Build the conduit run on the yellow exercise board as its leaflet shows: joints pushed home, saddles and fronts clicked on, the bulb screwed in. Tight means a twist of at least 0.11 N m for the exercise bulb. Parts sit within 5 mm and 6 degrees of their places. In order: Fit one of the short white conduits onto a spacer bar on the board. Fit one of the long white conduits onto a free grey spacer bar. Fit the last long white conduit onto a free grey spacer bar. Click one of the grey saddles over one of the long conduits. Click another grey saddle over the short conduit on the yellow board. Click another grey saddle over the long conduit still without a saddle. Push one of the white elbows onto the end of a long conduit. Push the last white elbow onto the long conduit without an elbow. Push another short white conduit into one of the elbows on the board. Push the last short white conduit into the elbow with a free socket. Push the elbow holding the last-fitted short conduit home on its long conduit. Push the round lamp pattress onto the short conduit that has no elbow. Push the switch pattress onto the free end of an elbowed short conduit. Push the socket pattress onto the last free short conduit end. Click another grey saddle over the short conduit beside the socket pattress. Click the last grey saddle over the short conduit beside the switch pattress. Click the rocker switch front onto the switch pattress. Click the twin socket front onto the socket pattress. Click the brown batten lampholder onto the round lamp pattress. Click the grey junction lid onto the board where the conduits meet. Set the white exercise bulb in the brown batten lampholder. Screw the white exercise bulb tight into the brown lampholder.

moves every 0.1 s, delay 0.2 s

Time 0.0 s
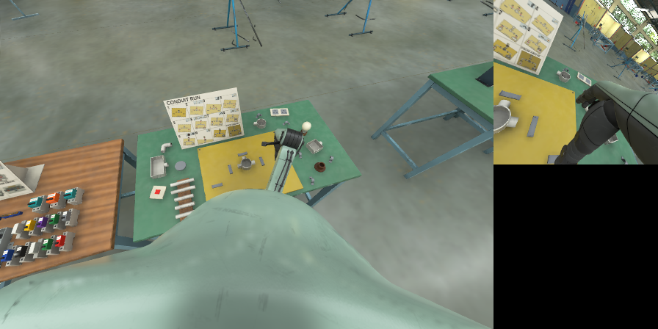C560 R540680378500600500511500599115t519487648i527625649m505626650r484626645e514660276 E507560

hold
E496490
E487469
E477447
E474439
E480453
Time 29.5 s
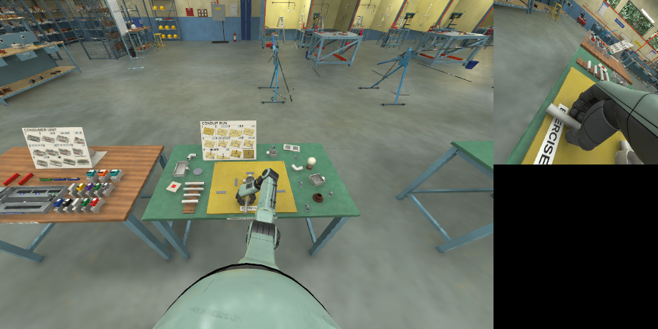C545 R499719388500600500400501510028t520532649i531579649m508580650r487549580e514646308 E500545

Ri500500501
Rt500502500m500498500
Rt500505500i500497500m500495500
R500501500t500505500i500494500m500495500
Rt500505500i500494500m500495500
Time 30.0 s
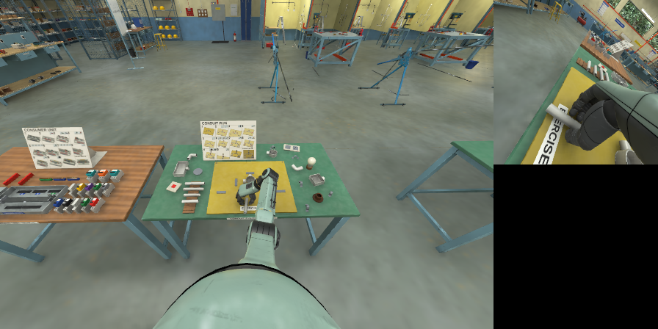C545 R499719388501600500400501510025t520534649i531579650m508578650r487549580e514646308 E500545

Rt500504500i500495500m500495500
Rt500505500i500494500m500495500
Rt500502499i499498499m500499499
Rt500506498i499497499m500498498r500500499
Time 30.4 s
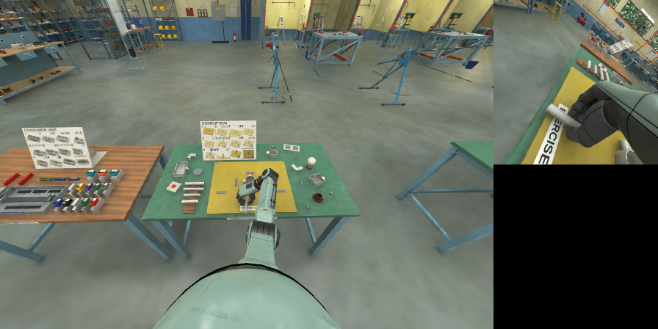C545 R499719388501600500400501510017t520537649i531573650m508573651r487549580e514646308 E500545

Rt501511497i499496498m500496498r500500496
Rt501513496i499495498m500495498
Rr500500496
Ri499494499m499494498r500500497
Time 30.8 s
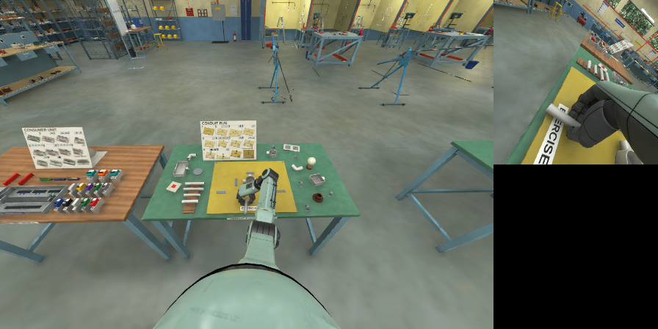C545 R499719388501600500400501510015t520538649i531573650m508573650r487549577e514646308 E500545

Ri499493498r500500497
Rr500500497
Ri499494498r500501497
hold
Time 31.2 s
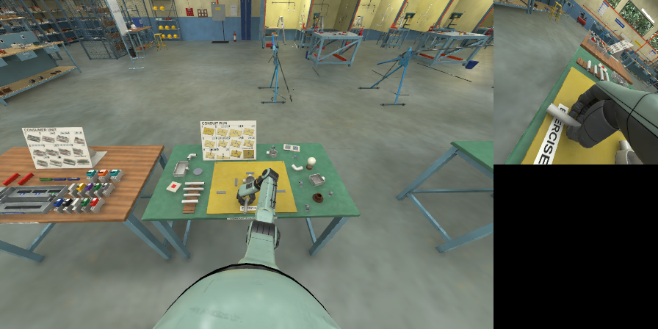C545 R499719388501600500400501510015t520538648i531572650m508572650r487549573e514646308 E500545

R500499500r500501497
R500497500
R500492500r500501497
R500487500
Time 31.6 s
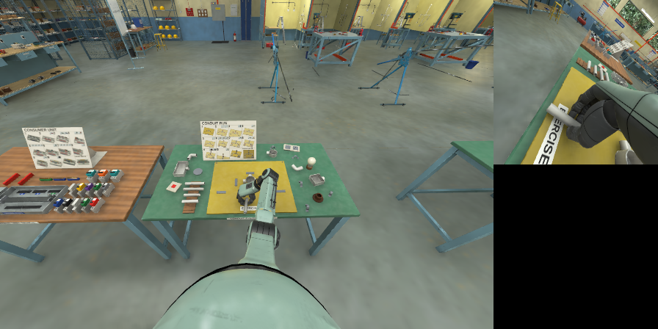C545 R499718388501600500400501510015t520538648i531573650m508572650r487550569e514646308 E500545

R500485500
R500487500
R500492500
hold
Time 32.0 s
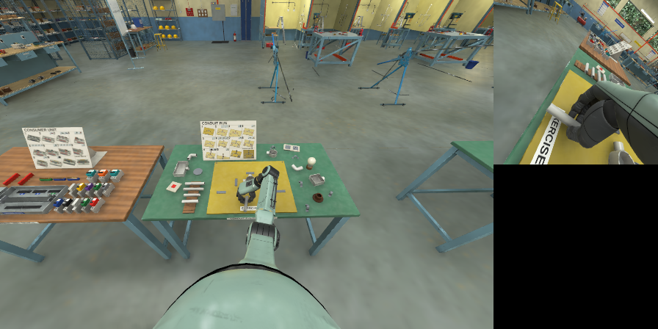C545 R499712388501600500400501509015t520538648i531573650m508572650r487551568e514647307 E500545

R500500500
hold
R500499500
R500493500500499500500
R502486500500497500500
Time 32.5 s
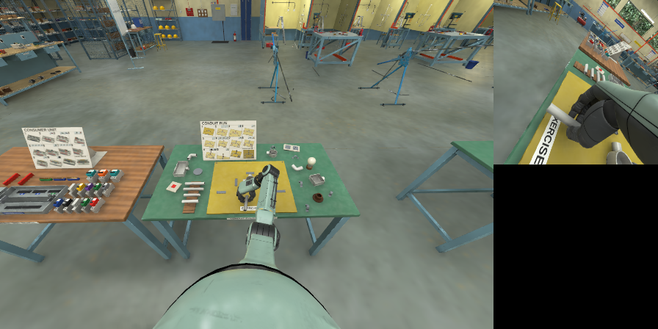C545 R499712388501600500400501510015t520538648i531573650m508572650r487551568e514647307 E500545

R508483501500494500500
R513485502500492500500
R514493502499493500500
R512501502499495500500
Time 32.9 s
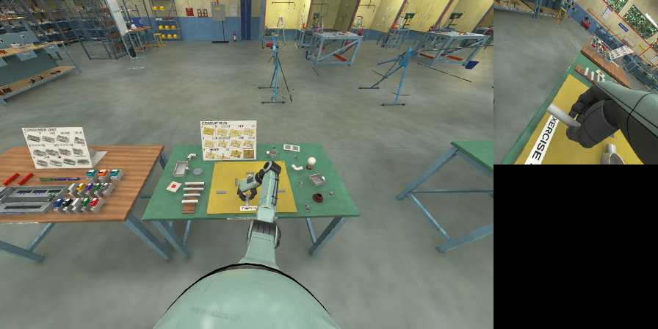C545 R503705389501600501400501501015t520538648i531573650m508572650r487551568e515644310 E500545

R507503501
hold
hold
hold
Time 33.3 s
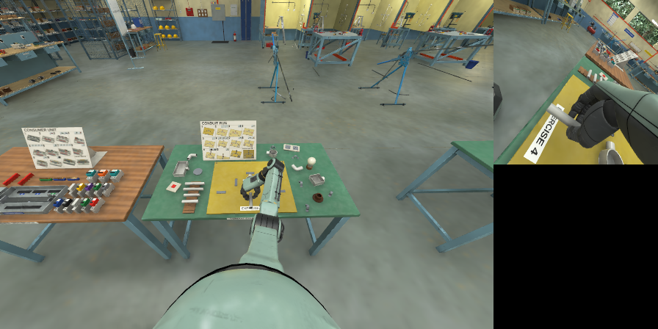C545 R506706389500600500400500497015t520538648i531573650m508572650r487551568e517641312 E500545

hold
B505500500
B514500500
B525500500
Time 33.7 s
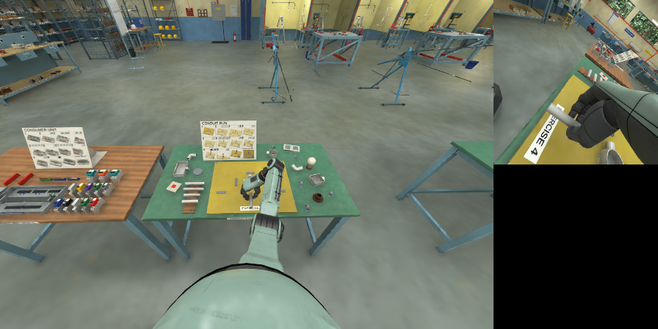C545 R506706390501600500400501497015t520538648i531573650m508572650r487551568e517641313 E500545

B534500500
B542500500
Rt500511497r500501500 B549500500
B554500500
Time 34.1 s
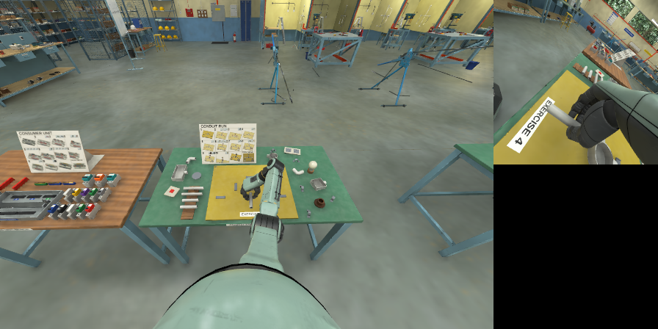C545 R506706389501600500400501497015t520538648i531573650m508572650r487551568e517642312 E500545

B557500500
B559500499
B559500499
B556500500
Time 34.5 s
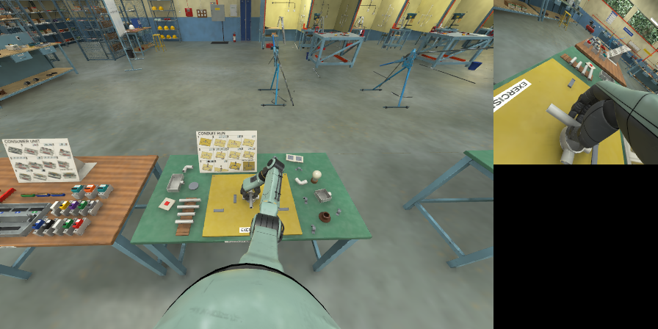C545 R506706389501600500400501497015t519538648i531572650m508573650r487552568e517641312 E500545

B552500500
B547500499
B540500499
B531500500
